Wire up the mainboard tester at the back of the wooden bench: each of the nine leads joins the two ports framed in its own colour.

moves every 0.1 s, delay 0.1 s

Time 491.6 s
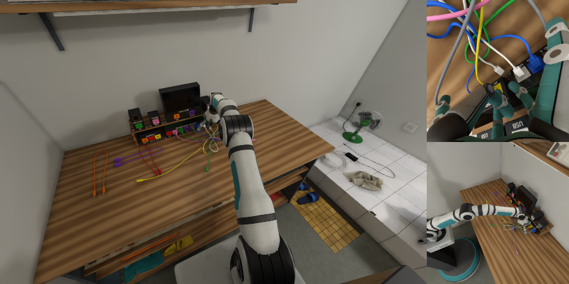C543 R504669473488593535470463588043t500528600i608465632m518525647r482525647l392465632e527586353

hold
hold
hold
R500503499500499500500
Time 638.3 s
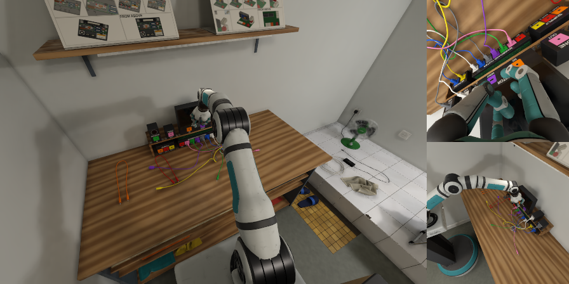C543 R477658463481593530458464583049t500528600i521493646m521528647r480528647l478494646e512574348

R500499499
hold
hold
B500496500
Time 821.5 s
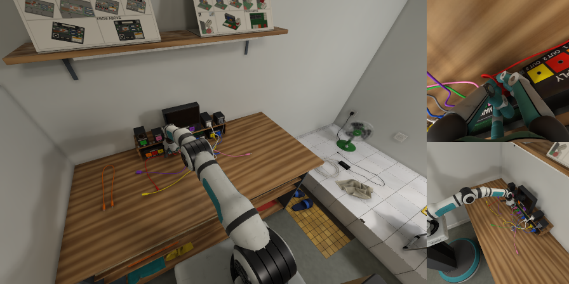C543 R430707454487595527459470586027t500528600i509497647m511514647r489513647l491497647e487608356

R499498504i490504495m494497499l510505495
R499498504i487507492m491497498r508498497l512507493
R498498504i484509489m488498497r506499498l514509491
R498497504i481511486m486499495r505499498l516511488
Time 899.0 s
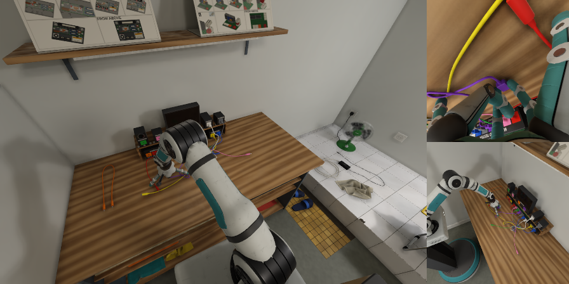C543 R431713411488595530463468587038t500528600i611464629m517520650r484520649l389464630e483577340

R502498499
R501497499
R501496499
R501495500
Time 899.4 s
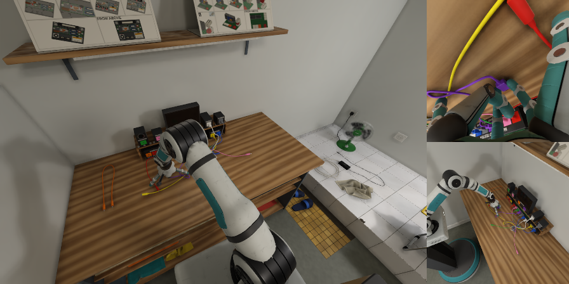C543 R431713410488595530463468587037t500528600i611464629m517519650r484520649l390464630e483577340

hold
hold
R501499499
hold
hold
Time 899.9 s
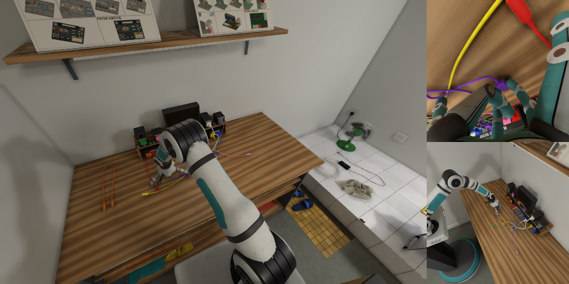C543 R431712410487595530463468587037t500528600i611464629m517519649r484520649l390464630e483576339

hold
R501497500500499500500
R502494500501497500500
R502492499502494501500
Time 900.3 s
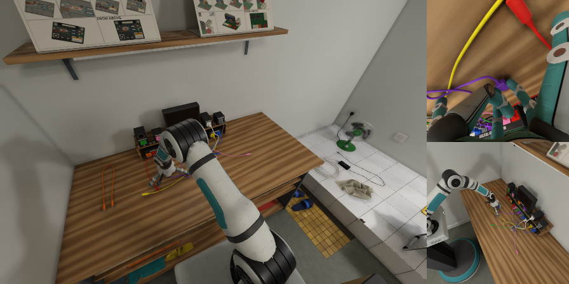C543 R431711410487595530462468587037t500528600i611464629m517519649r484520649l390464630e483576339

R503491499503491502500
R503490499504488502500
R503489499505486503500
R502492499505487504500
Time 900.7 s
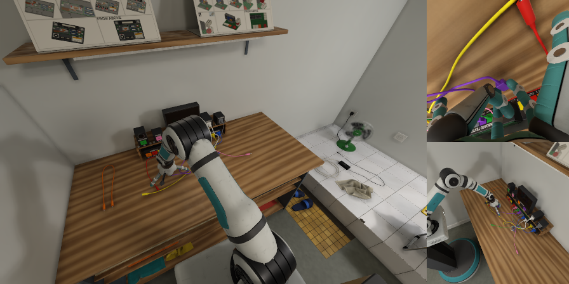C543 R432708410482593532453463580037t500528600i612464629m517519649r484520649l390464630e486572338

R502494500504491503500
R502496500502493502500
R502495500502493502500
R502495500503492502500
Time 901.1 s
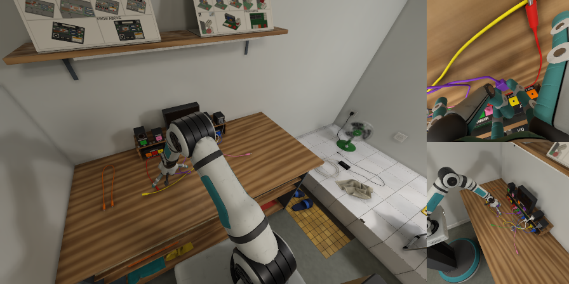C543 R432705410472590533442457569037t500528600i612464629m517519649r484520649l390464630e488570338

R502495500503493502500
R502496500502494503500
R502497499502494503500
R502497500502493502500
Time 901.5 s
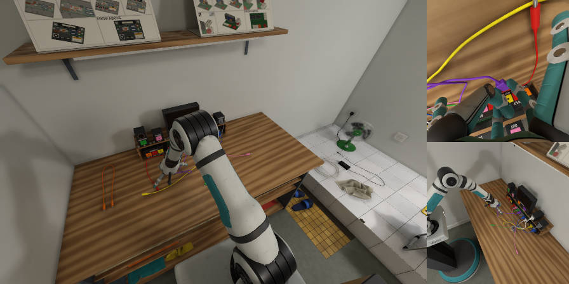C543 R432704411466588533438452562037t500528600i612464629m517519649r484520649l390464630e490568339

R502496500502493502500
R502496500502494502500
R502496500502493503500
R502495500503489505500
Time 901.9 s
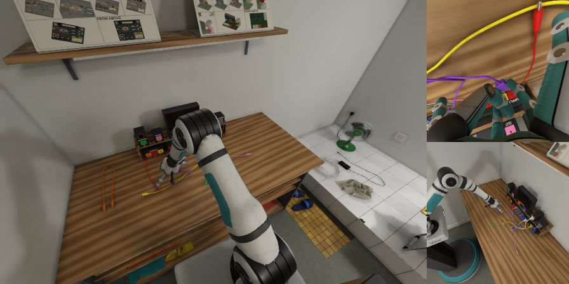C543 R432703411460586532433449554037t500528600i612464629m517519649r484520649l390464630e492568339

R502493501504485506500
R502493502504485506500
R502495501503487505500
R502497501502489504500
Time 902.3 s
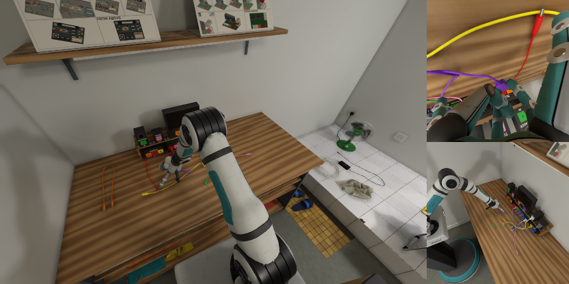C543 R432700411448581527429441538037t500528600i612464629m517519649r484520649l390464630e496568341

R501497500501492502500
R501498499501496501500
hold
hold
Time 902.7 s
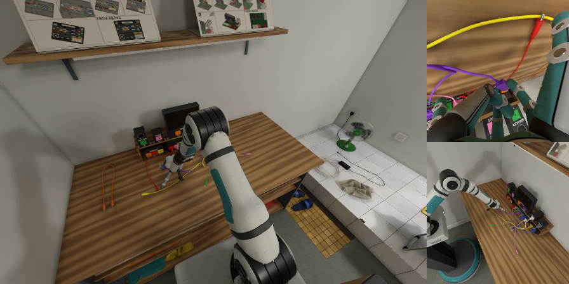C543 R432700411443579523427438530037t500528600i612464629m517519649r484520649l390464630e497568343

hold
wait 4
Rl501500501
Ri493502506m494497498l509503507
Ri489503508l511504508
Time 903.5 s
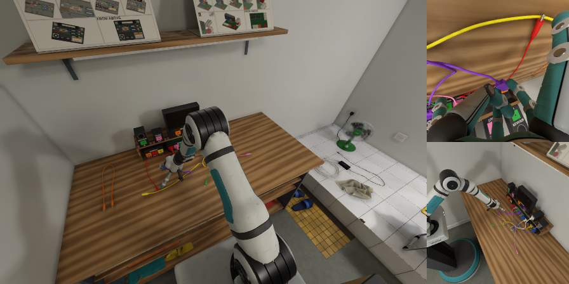C543 R432700411443579523427438530037t500528600i612464629m517519649r484520649l390464630e498568343

Ri489503508m494497499l511504508
Ri489504507l511504507
Ri489504507l511504506
Ri488504506l512504506
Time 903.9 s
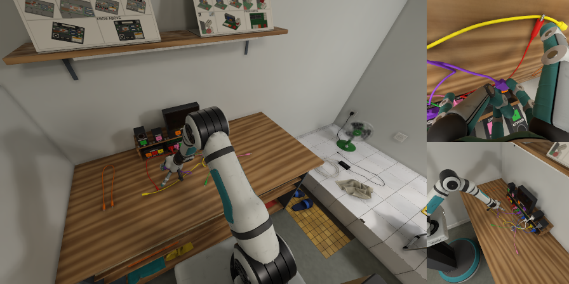C543 R432700411443579523427438530036t500528600i600467638m517517650r484520649l401468639e498568343

Ri488504506m494498499r505499499l512504506
Ri488504505l512504505
Ri488504504r505498498l512504504
Ri488504504l512504504
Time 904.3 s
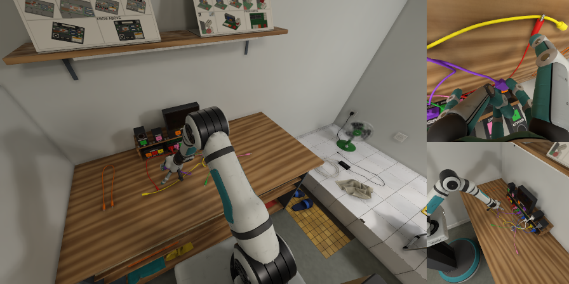C543 R432700411443579523427438530036t500528600i587472645m517517650r484521650l415473646e498568343

Ri488504503m495499499l512504503
hold
Ri499500499l499499498
Ri487504502m494497499l513504502
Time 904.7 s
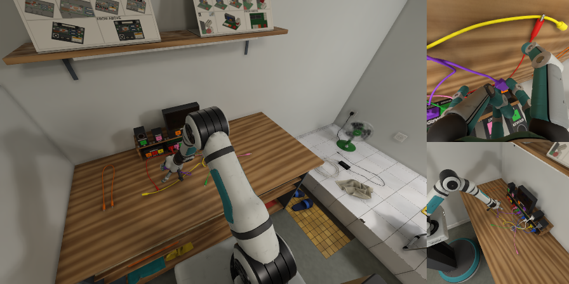C543 R432700411443579523427438530036t500528600i573477649m517517650r484520649l429477650e498568343

hold
Ri487504502l512504502
Ri487504501l513504501
Ri487504500m494498499l513504500
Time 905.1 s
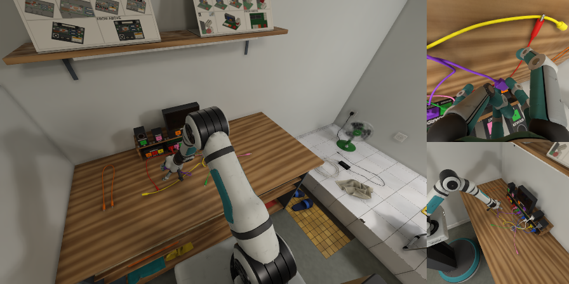C543 R432700411443579523427438530035t500528600i560480651m516515651r484519649l441481651e498568343

Ri488504500m494498499l512504500
Ri488504499l512504499
Ri489503499l512504498
hold
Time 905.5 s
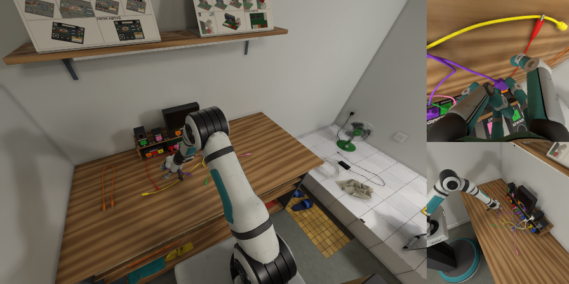C543 R432700411443579523427438530034t500528600i546485650m516514651r484519649l455485651e498568343

hold
Ri490504499m494498499l509503499
Ri492503500m494497499
Ri492503500l508503500
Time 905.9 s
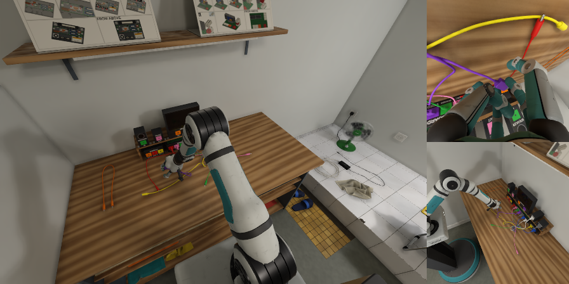C543 R432700411443579523427438530034t500528600i537488650m516514651r484520649l465488649e498568343

Ri492503499l508503499
Ri491503498l508503498
Ri491503498l509503498
Ri491503498l508502498
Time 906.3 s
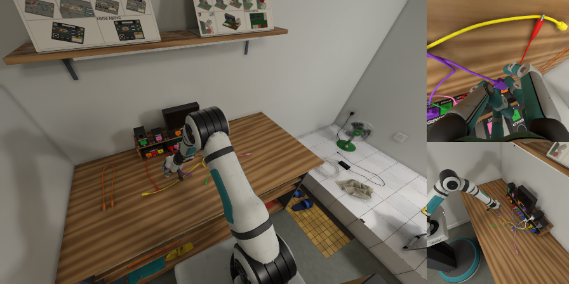C543 R432700411443579523427438530033t500528600i527491649m516512652r484520649l474492648e498568343

hold
hold
hold
Rm501506501r501504499
Rm500507500r501507499
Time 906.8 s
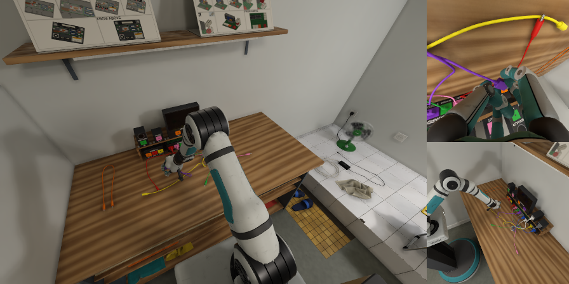C543 R432700411443579523427438530033t500528600i520494647m516512652r484520649l481493647e498568343

Rm498508500r502508499
Rm498508500r503506499
Rm499507500r505499498
Rm500503499r506492496
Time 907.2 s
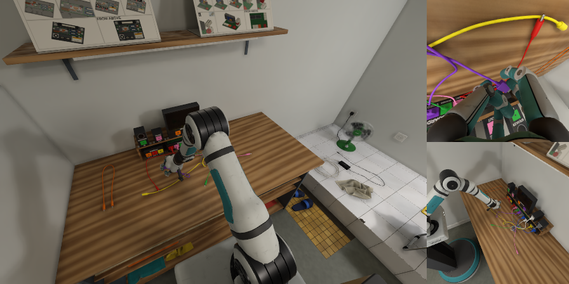C543 R432700411443579523427438530042t500528600i520494647m517521652r483527648l481493647e498568343

hold
hold
hold
hold
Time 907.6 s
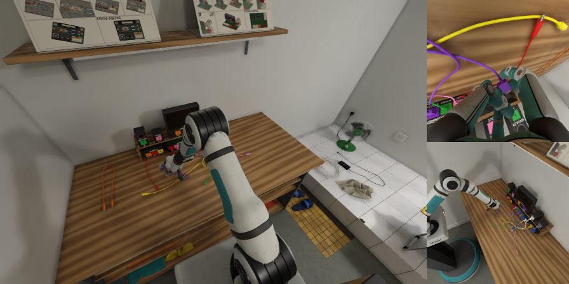C543 R432700411443579523427438530040t500528600i520494647m520524652r486521646l481493647e498568343

hold
R500501501498499498500
R499503503497499495500
R498505505497499492500
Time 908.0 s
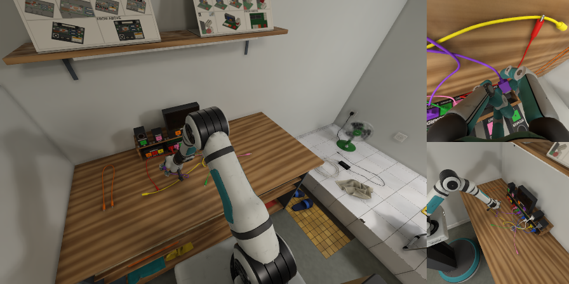C543 R432700411444580522426440530040t500528600i520494647m520524652r486520646l481493647e497569343

R497505506496499490500
R497506506496499489500
R498507506496499489500
R497507507496499488500
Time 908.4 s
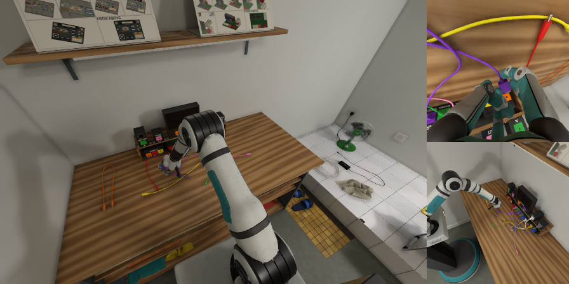C543 R431703413453587517419450531040t500528600i520494647m520524652r486520645l481493647e494572344

R496508508495499486500
R496508508495499486500
R497508508495499487500
R497507507496499488500
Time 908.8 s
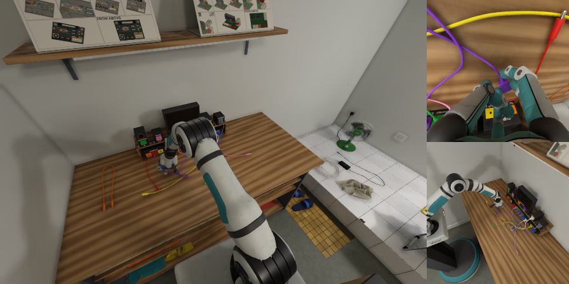C543 R429707417472596509410471533040t500528600i520494647m520524652r486520645l481493647e489580346

R498505505497499491500
R499503503498500494500
R500500501500500497500
R501499500
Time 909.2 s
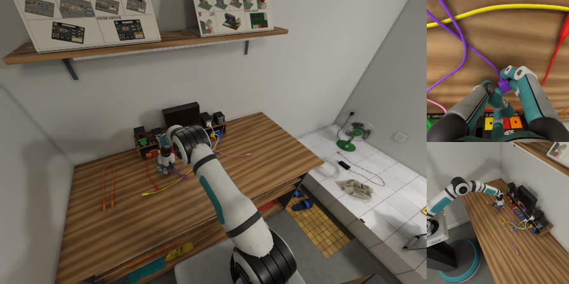C543 R428710419486599504407486533040t500528600i520494647m520524652r486520645l481493647e485589348

hold
hold
Ri512496499m497501497r498503500l488496499
Ri515495501m497502497r497504500l485495502
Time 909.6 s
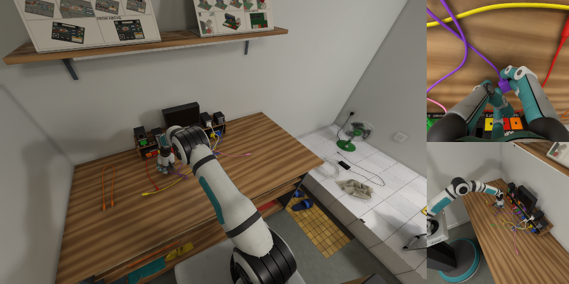C543 R428710419487599505406486533040t500528600i520494647m520524652r486520645l481493647e485589348

Ri526491506r496505500l474492506
Ri526491505r498505500l474492505
Ri526491502m499501498r501502499l473492502
Ri527491499m499501498r504499500l473491499
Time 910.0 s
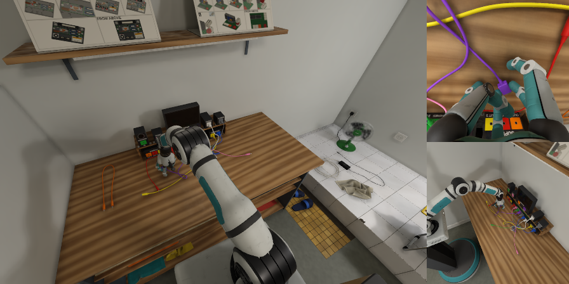C543 R428710419487599505406486533044t500528600i543486651m518526649r482525645l458486651e485589348

Ri527491497r506495500l473491497
Ri527492494m498501498r508492499l473491494
Ri526492491r508490498l474492491
Ri526492489m497500498r507492498l474492489
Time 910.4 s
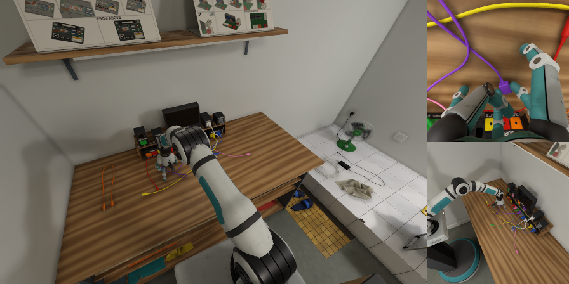C543 R428710419487599505406486533043t500528600i574476649m519528648r485522646l426476649e485589348

Ri525492487r505496498l475492487
Ri522493486r502503499l479493486
Rr499510499l485495489
Ri505498496m495492500r495507500l495498496
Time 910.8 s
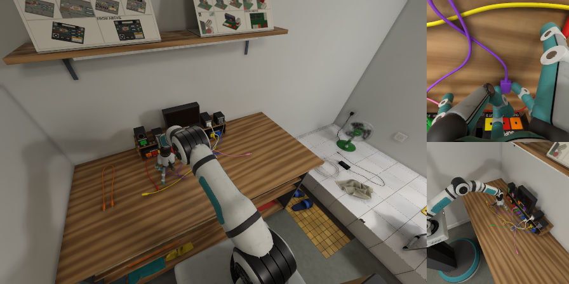C543 R428710419487599505406486533039t500528600i601467638m520529647r488515645l399467638e485589348

Ri503499497m493488499r492509499l496499497
Rr491507499
Rm495492499
Rm497494499r499502500
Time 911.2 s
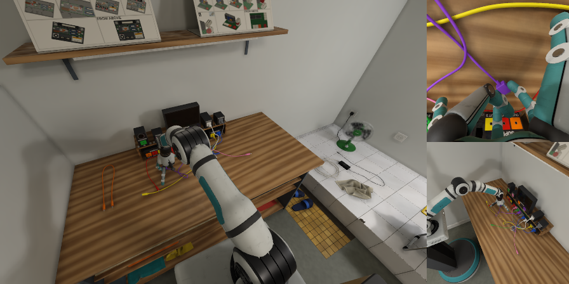C543 R428710419487599505406486533041t500528600i611464630m515520647r480525644l389464630e485589348

Rm498496500r504497501
Rr506495502
hold
Rr504496502
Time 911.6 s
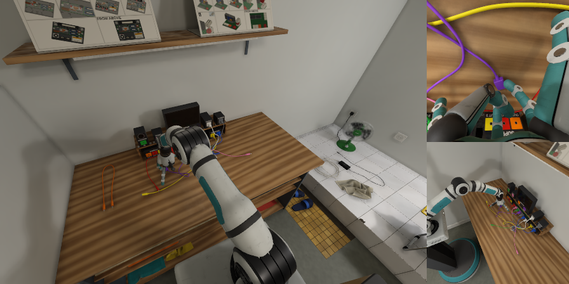C543 R428710419487599505406486533037t500528600i611464630m512515646r480525645l388464629e485589348

hold
Rr502498501
Rr503498501
Rr503498501
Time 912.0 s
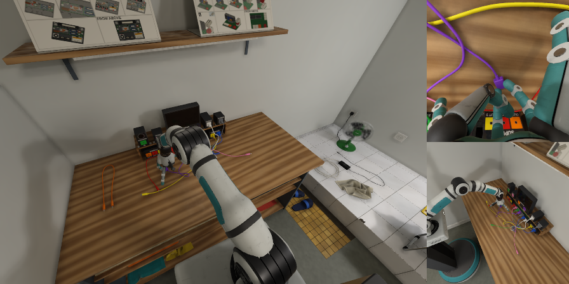C543 R428710419487599505406486533033t500528600i611464630m512514646r484521646l388464629e485589348

R501500499499500500500
Rr501500500
Rr499502500
Rr497504500
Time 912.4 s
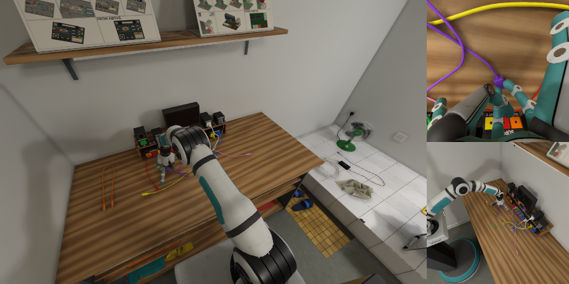C543 R428710420487599504406486533031t500528600i611464630m512514646r487520647l388464629e485589348

Rr495506500
Rr493507500
Rm507511501r492510499
Rm507512501r493509498
Rm507512500r493510498
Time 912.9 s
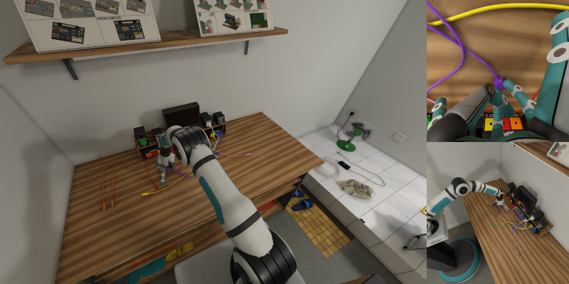C543 R428710419487599504406486533038t500528600i611464630m513516646r481526646l388464629e485589348

Rm504507500r499502501
Rr502498502
hold
Rm501501500r503496501
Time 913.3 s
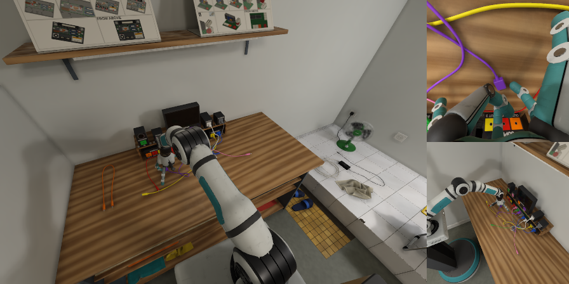C543 R428710419487599504406486533052t500528600i611464630m519527647r476533645l388464629e485590348

hold
hold
hold
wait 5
R503500498502505503500t500500499
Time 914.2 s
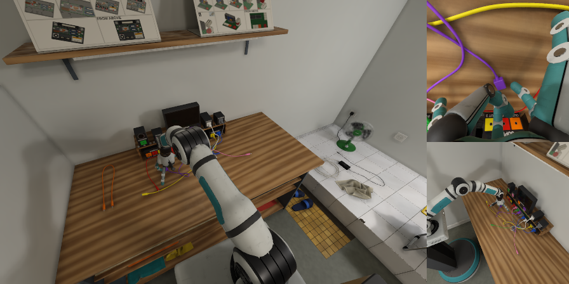C543 R428710419487599504406486533049t500528600i611464630m520528647r480528646l388464629e485590348

R504501497504510507500
R505501497505513508500
R505501497504513508500
R504502497504512508500
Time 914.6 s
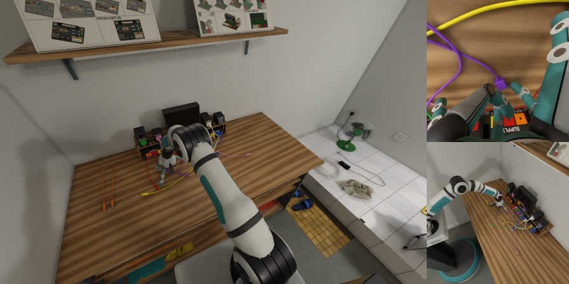C543 R429711419480597511413478543049t500528599i611464630m520528647r480528646l388464629e486585347

R504502498504511507500
R503503498503507504500
R502504499501503502500
R501504499
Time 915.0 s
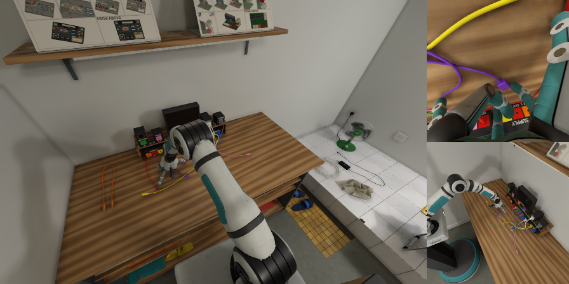C543 R430712418474595519423467554049t500528599i611464630m520528647r480528646l388464629e487581346

R501503500
hold
hold
Ri501499499
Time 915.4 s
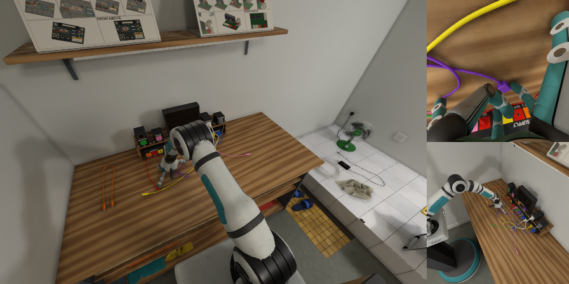C543 R430714418474594520423467555049t500528599i611464630m520528647r480528646l388464629e487582346

Ri502499498
hold
hold
Rm498497501r502497501
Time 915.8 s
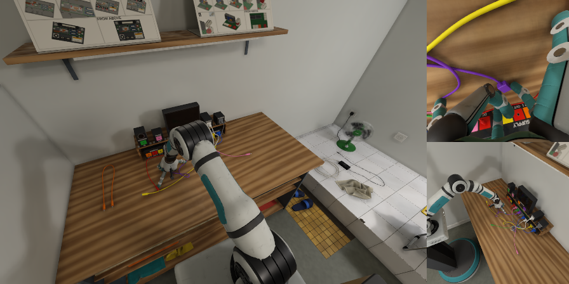C543 R430714418474594520423467555049t500528599i611464629m520528647r480528646l388464629e487582346

hold
hold
Rm498497501r502497501
Ri502500499m497496500r502497501
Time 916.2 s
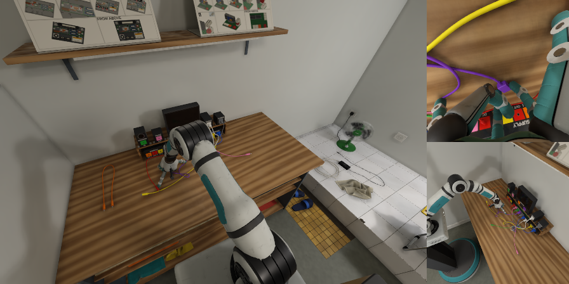C543 R430714418474594520423467555045t500528599i611464629m519526648r481526647l388464629e487582346

Rm497496500r503496500
Rm496495499r504495499
Ri499500500m496495498r505495498
R502501499i499500500r505495497
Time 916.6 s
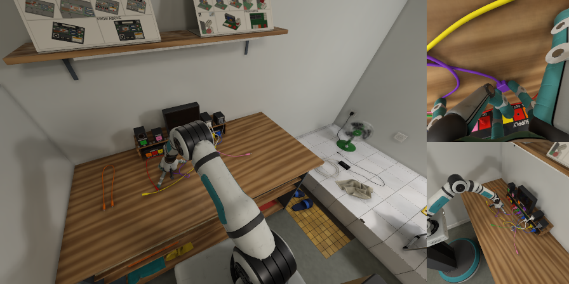C543 R429713419474594520423467555040t500528599i613464628m517523648r483522648l388464629e487582346

Ri499500500r507495497
Rr508496497
Rr509498498
Ri502499499
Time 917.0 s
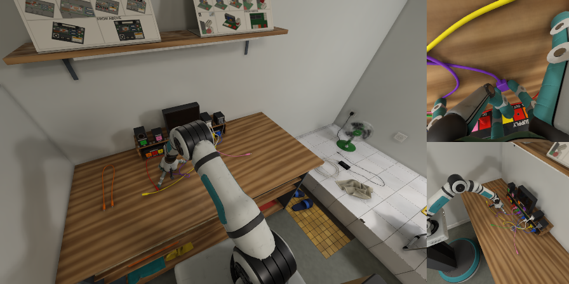C543 R430714418474594520423467555037t500528599i611464630m518521648r485518647l388464629e487582346

hold
R501501499i501499499m496498499
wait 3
R501500499
hold
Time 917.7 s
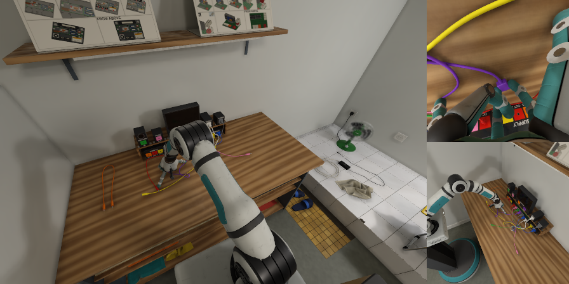C543 R429713419474594520423467555036t500528599i612463629m519521648r486518647l388464629e487582346

R501499499
R501498499
R501498499
R501497499i499501501r500501500
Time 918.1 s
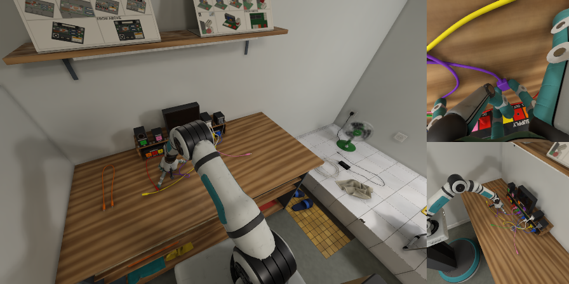C543 R430713418474594520423467555037t500528599i612463629m520521648r487518647l388464629e487582346

R501495500
R501494500m495499499r501501500
R502493500500499501500r504501499
R502491499501498501500m497499499r506500499
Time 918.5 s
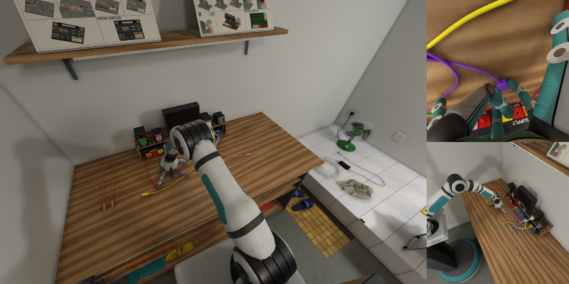C543 R429712418473594519423467555037t500528599i612464629m518520648r484519647l388464629e488581346

R502490500502496502500r508499498
R502490501502495503500
R502489501502494503500
R502489500502493503500
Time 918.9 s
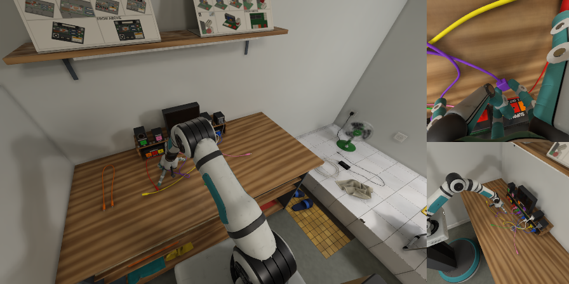C543 R430708419470593520421464550037t500528599i612464629m520520648r487519647l388464629e489578345

R502490500501493504500
R502491501501494504500
R502493501501496503500
R501496500501497502500
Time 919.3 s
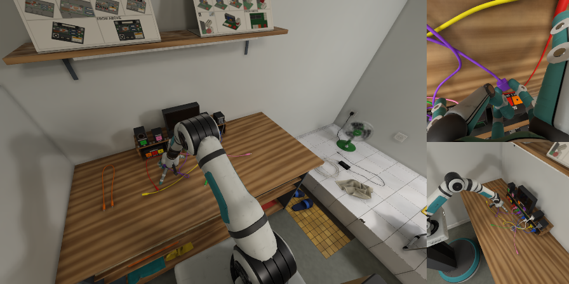C543 R430705419464591519419459542037t500528599i612464629m520520648r487519647l388464629e492576345

R501498500
hold
hold
hold
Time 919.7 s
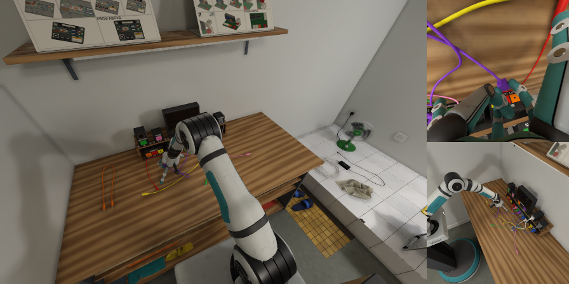C543 R430704419461590518418457539037t500528599i612464629m520520648r487518647l388464629e493575345

Ri495501504r500499500l505501504
Ri493502506m496499499l507502506
Ri493502506r500499499l507502506
Ri493502505r501501499l507502505
Ri492503505r501502499l508502505
